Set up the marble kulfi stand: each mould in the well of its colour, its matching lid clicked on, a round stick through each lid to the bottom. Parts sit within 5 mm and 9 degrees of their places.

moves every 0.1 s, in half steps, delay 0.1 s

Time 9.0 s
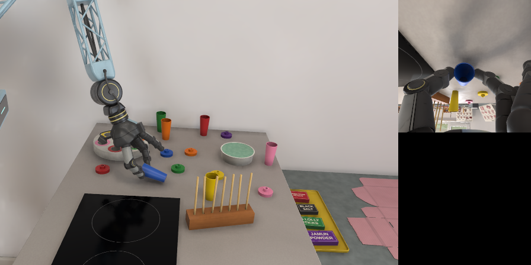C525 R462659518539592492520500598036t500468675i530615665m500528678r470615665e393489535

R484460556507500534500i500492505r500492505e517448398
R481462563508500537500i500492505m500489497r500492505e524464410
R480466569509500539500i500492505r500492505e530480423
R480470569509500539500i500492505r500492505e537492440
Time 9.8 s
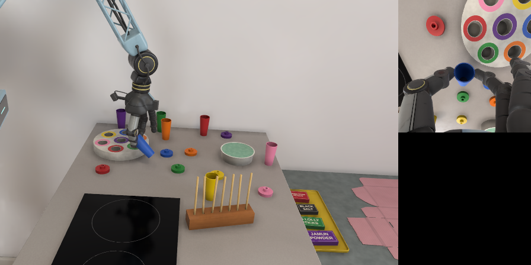C525 R452645547486599502520501598036t500468675i530598675m500528678r470598675e403482511

R479474570509500539500i500500499r500501499
R479476570509500539500
R479476570509502539500
R479476570509502539500i500497501r500498500
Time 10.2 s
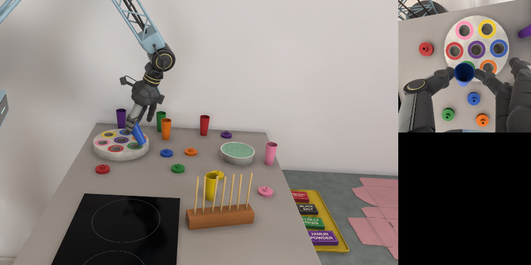C525 R446639562460591507520501598036t500468675i530598675m500528678r470599675e412490512

R479478570510500539500
R477480573510500539500r500496501
R477488573509502539500
R477500573509502539500e553574527
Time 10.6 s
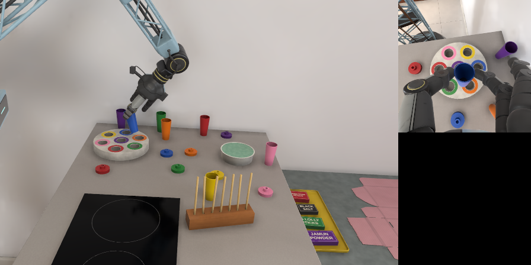C525 R441634577436576512519501598036t500468675i530595676m500528678r470595676e423501515

R480520561507502535500
R483536545506502532500
R489538525505502523500
R497530509505500515500
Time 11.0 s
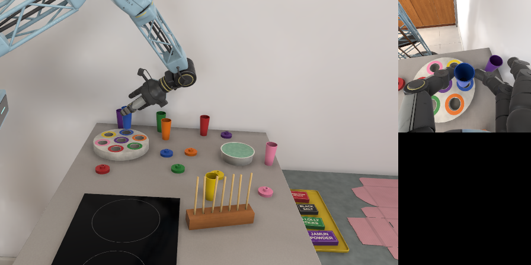C525 R437639587421559515519501598036t500468675i530595676m500528678r470594676e433517520

R499516503503500510500
hold
R500502500
hold
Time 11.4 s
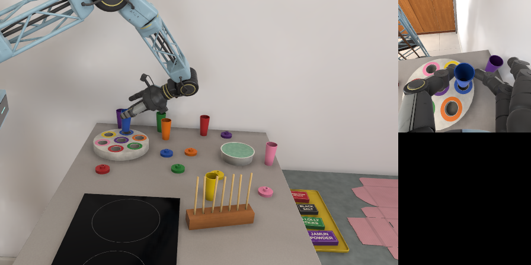C525 R437641588419556516519500598036t500468675i530595676m500528678r470594676e435521520

hold
R500502500500502494500
R497504499502504487500
R495504497503502489500
